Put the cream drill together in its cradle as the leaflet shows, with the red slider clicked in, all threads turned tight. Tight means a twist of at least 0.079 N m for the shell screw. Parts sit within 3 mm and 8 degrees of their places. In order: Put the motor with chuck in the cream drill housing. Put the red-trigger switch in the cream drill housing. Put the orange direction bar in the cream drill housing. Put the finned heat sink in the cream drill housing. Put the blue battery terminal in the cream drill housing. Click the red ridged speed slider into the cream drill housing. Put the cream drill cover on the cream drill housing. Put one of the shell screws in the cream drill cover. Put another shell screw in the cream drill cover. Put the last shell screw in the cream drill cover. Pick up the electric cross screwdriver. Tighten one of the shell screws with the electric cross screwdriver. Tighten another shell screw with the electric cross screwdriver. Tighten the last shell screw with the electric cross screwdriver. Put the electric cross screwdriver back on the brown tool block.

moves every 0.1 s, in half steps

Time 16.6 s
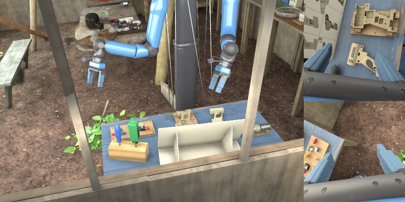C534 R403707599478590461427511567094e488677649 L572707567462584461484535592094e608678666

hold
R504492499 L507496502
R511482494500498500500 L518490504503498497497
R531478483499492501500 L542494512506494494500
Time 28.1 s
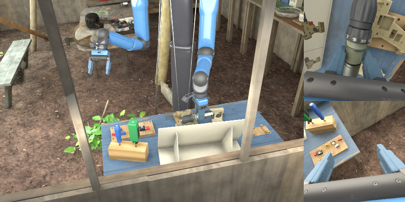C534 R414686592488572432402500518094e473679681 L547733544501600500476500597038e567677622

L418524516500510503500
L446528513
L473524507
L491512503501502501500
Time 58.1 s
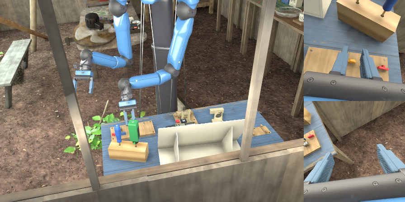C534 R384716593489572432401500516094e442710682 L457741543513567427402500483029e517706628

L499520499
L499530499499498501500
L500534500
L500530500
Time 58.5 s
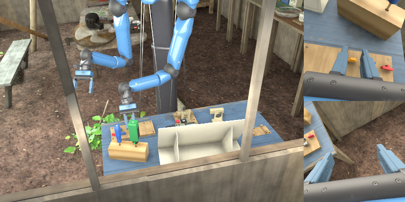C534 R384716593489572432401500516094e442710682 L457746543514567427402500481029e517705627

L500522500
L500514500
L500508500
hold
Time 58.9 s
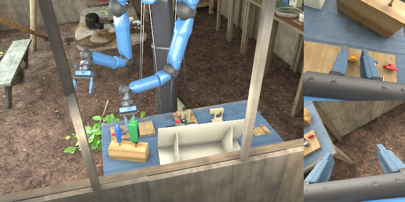C534 R384716593489572432401500516094e442710682 L457750543514567427402500481029e517705627

hold
L501500501500500500471
hold
hold
L500498500
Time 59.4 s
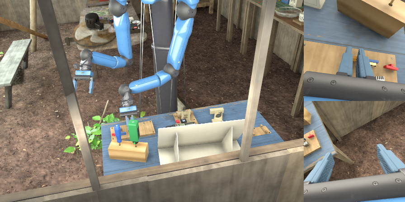C534 R384716593489572432401500516094e442710682 L457750543514567427402500481013e517705627

hold
hold
L500488500
L500472500
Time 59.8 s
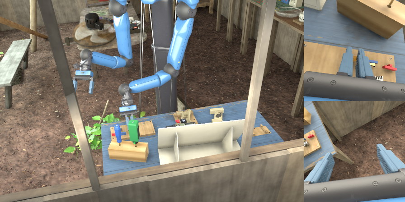C534 R384716593489572432401500516094e442710682 L457748543514567427402500481013e517705627

L508456500
L521446499501498501500
L545440501
L571442504501498504500
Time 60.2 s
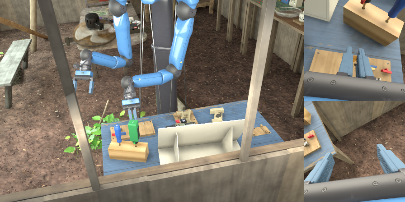C534 R384717593489572432401500516094e442710682 L464736543513568427402498481013e521707629

L586448508500502506500
L590456512500504506500
L592464517499508504500
L592468520496510504500
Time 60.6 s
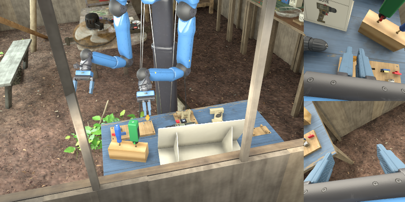C534 R384716593489572432401500516094e442710682 L483727546506568427401494486013e535710638

L595476520494508500500
L599482518494508497500
L600492514
L600504511497500497500
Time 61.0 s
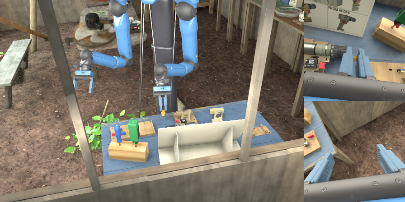C534 R384716593489572432401500516094e442710682 L505724549503566425401494491013e549709652

L599518507499496493500
L596532504500492492500
L588544501503488494500
L574550501504486496500
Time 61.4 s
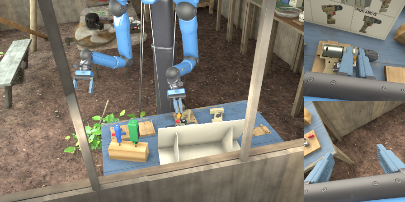C534 R384716593489572432401500516094e442710682 L525732550510567426401498485013e552706665

L547544502
L523530500500496497500
L508516500
hold
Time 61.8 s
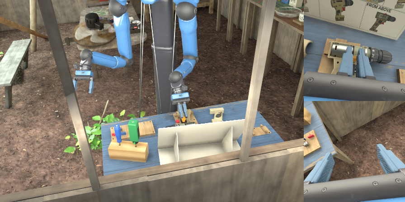C534 R384716593489572432401500516094e442710682 L530738550514567427402500482013e551706668

hold
L499500501
hold
L500504503493498498500
L501508504486498497500
L500508506483498497500
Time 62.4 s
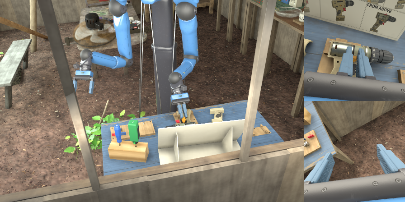C534 R384716593489572432401500516094e442710682 L530739551515563424402500481013e553705669

L500508506483500497500
L499508504
L499508501497500500500
hold
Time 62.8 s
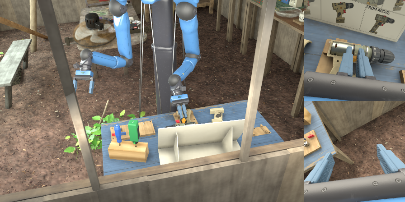C534 R384716593489572432401500516094e442710682 L530740552516557419402500480013e555704671

L500502500
hold
hold
L501500501503500500500
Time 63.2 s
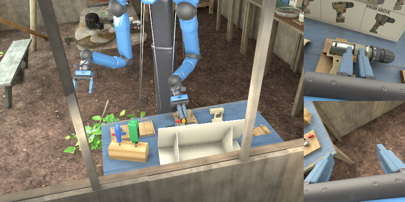C534 R384716593489572432401500516094e442710682 L530741552516557419402500480013e555704671

L500500500507500502500
L500502500513500502500
L500502497517500503500
L500502497516500504500
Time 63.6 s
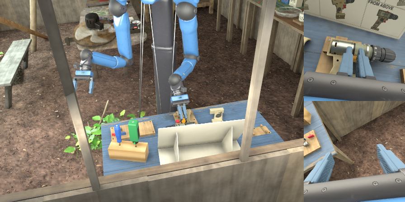C534 R384716593489572432401500516094e442710682 L530741551515565425402500480013e553705669

L501504496510500504500
L503504497504500510500
L506504500498500516500
L504504501497500511500
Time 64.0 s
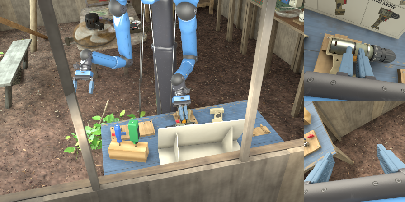C534 R384716593489572432401500516094e442710682 L531742551509567427402492480013e550705670

hold
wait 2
L503500500
L503500500501500496500
L499502501503500492500
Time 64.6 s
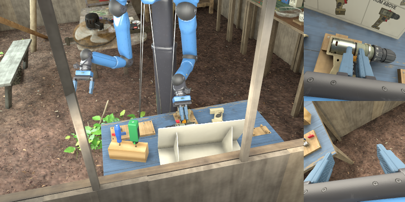C534 R384716593489572432401500516094e442710682 L531743551510567427402493480013e550705670

L496502499502500490500
L496502499502500490500
L497502500502500493500
L497504500
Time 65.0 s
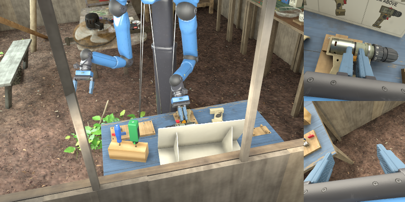C534 R384716593489572432401500516094e442710682 L530743551514567427402500480013e551706668

L500508500
L500508500
L500506500
L500506500
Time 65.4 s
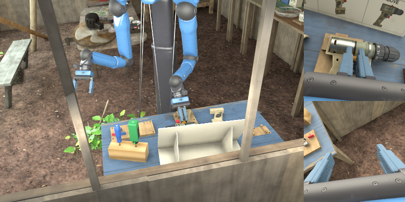C534 R384716593489572432401500516094e442710682 L530745551515567428402500480013e551706668

hold
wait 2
L500500500500500500510
hold
hold
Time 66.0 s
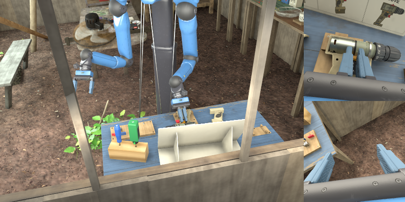C534 R384716593489572432401500516094e442710682 L530745551515567428402500480018e551706668

hold
L500492500
L499478501
L489462500
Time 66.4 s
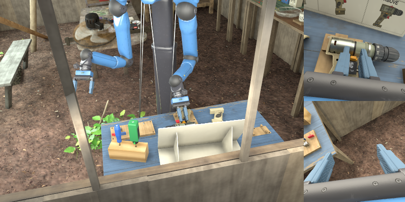C534 R384716593489572432401500516094e442710682 L530743551514567427402500480023e551706668

L475452497503502500500
L448458495508504500504
L415476493511504500500
L394492494510502502508
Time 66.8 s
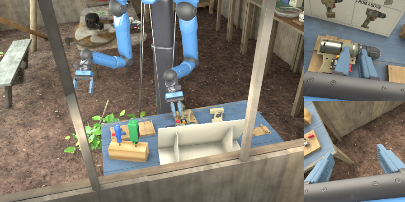C534 R384716593489572432401500516094e442710682 L519735550513571431402501482023e551708659

L387500496507500502500
L388502497504498501504
L390504499504496501500
L391504500501496501500
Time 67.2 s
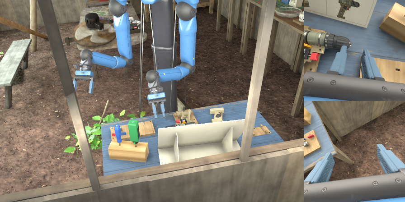C534 R384716593489572432401500516094e442710682 L494735549514573433402501481034e542710643

L391504500499494501500
L393504499497492503500
L391502497497492503500
L391502497496492501503
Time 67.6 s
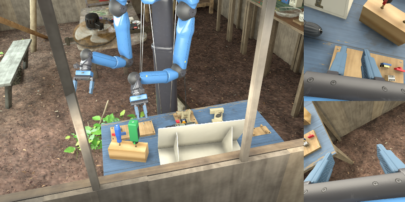C534 R384716593489572432401500516094e442710682 L473736549517572433403500476034e526708632

L391500500494492500500
L395502501493492498500
L401506504494492497500
L421512505496494499500
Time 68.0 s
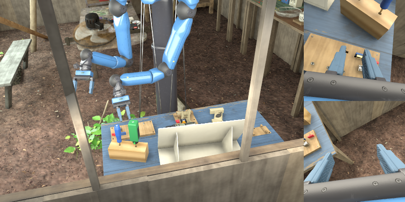C534 R384716593489572432401500516094e442710682 L447737549523568431405500468037e505701625

L453520504499496499500
L480520503
hold
hold
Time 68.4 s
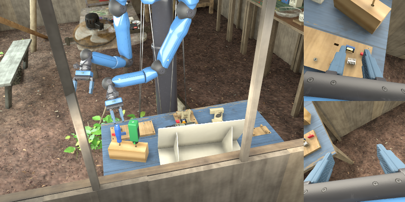C534 R384717593489572432401500516094e442710682 L440740550525567430406500466037e499697623

hold
hold
L500510500
L499522499499502499500
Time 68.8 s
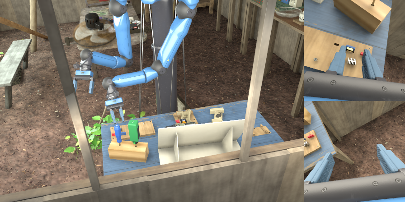C534 R384716593489572432401500516094e442710682 L440740550525568430406500467037e499697623

L499532499
L499536501499502501500
L500534500
L500530500
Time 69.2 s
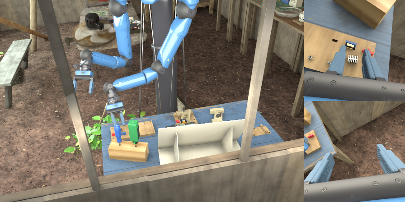C534 R384716593489572432401500516094e442710682 L440749549524567429405500468037e498697623

L500520500
L501510501
hold
L500500500
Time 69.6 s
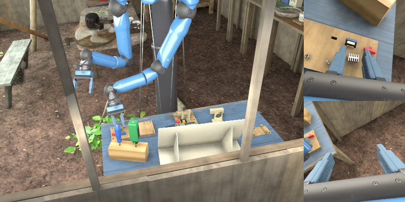C534 R384716593489572432401500516094e442710682 L440751549524567429405500468037e498697623

L500500500500500500463
hold
hold
hold
hold
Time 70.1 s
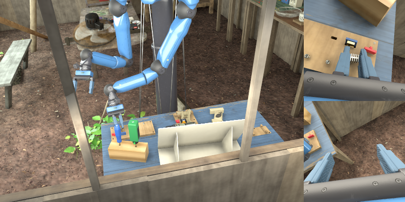C534 R384716593489572432401500516094e442710682 L440751549524567429405500468021e498697623

hold
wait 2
L500486500
L501472501
L510460502
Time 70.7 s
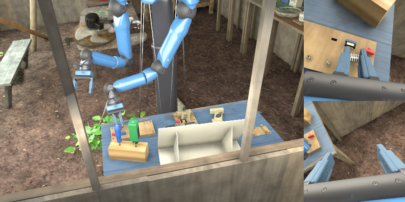C534 R384716593489572432401500516094e442710682 L440749549524567429405500468021e499697623

L524450502500498503500
L552450505501500507500
L579458509501502507500
L595468511501502507500
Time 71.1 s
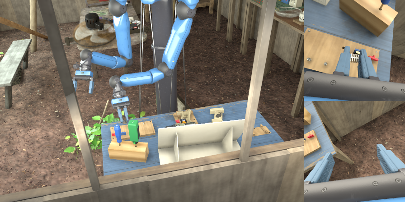C534 R384717593489572432401500516094e442710682 L451739551520569430405496469021e511703627

L599474513501504507500
L599478515500506506500
L597480517499506504500
L596480518497506503500
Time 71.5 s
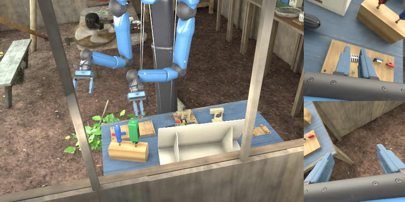C534 R384716593489572432401500516094e442710682 L469734554514570430404492472021e531709636

L596480518497508503500
L596482518497508500500
L597484520496508499500
L599484521496508499500
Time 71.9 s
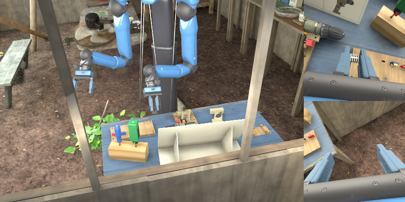C534 R384716593489572432401500516094e442710682 L493729558508569428403490479021e549709649

L599486521496506496500
L597494522496504493500
L597504525496504493500
L596516527497502491500
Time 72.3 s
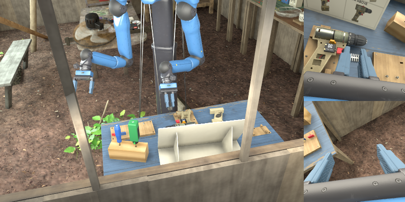C534 R384716593489572432401500516094e442710682 L512728563507567426402492484021e562704667

L593528527500498492500
L579544524503496492500
L562554521502494493500
L538548513501496496500
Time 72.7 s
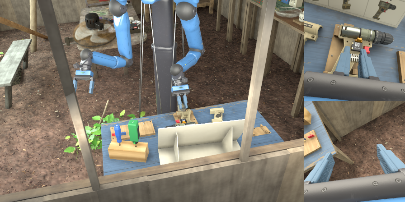C534 R384716593489572432401500516094e442710682 L531736568512567427402498483021e562698683

L515534507501498499500
L506518503
hold
hold
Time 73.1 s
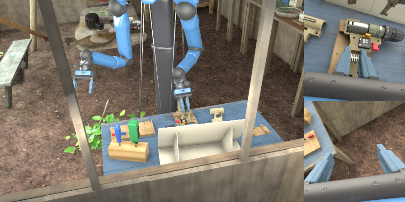C534 R384716593489572432401500516094e442710682 L535742570514567427402499481021e561697684

hold
L499500501493500501500
L499504501486500505500
L501506501483500508500
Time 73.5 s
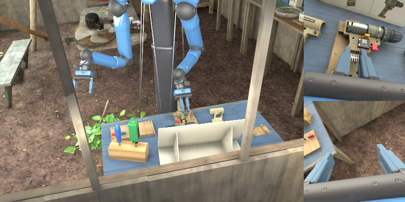C534 R384716593489572432401500516094e442710682 L535743570512562423402496481021e563696686

L503506503483500508500
L501506501
L500508500496500501500
hold
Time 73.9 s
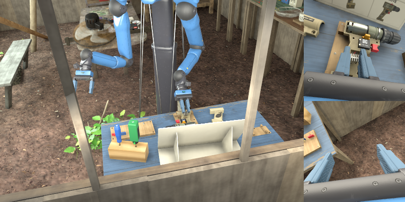C534 R384716593489572432401500516094e442710682 L535744570510557419402491481021e563694688

L500504500
hold
L501500501
L503500503503500497500
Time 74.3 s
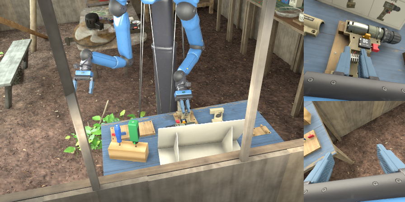C534 R384716593489572432401500516094e442710682 L535744570510557419402491481021e564694688

L501500501507500496500
L499502499511500494500
L499504499517500492500
L499506499516500493500
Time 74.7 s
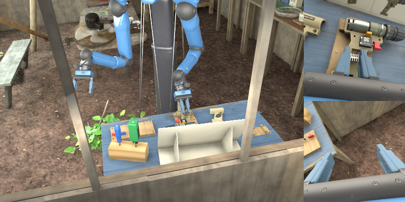C534 R384716593489572432401500516094e442710682 L535745570513564424402497481021e562696686

L499506499511500497500
L499506499
L499506499501500499500
L500506500
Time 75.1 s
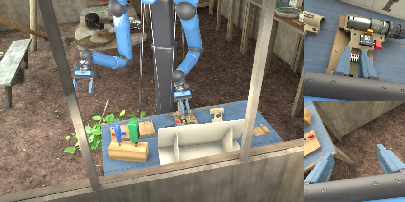C534 R384716593489572432401500516094e442710682 L535747569514567427402500481021e561698684

L500504500
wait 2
L500500500
hold
L500500500500500500510
hold
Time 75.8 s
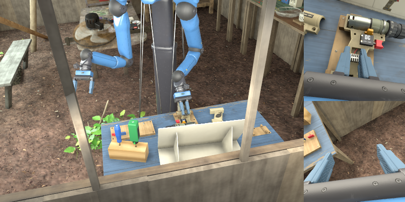C534 R384716593489572432401500516094e442710682 L535747569514567427402500481021e561698683

hold
hold
L500498500
L500486500
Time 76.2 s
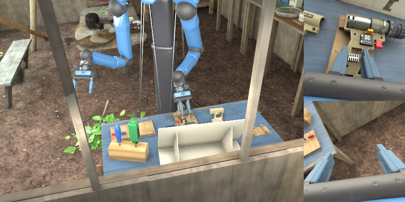C534 R384716593489572432401500516094e442710682 L535747569514567427402500481031e561698683

L499472499
L489458494500502500500
L476450487500504500503
L448456472501506501500
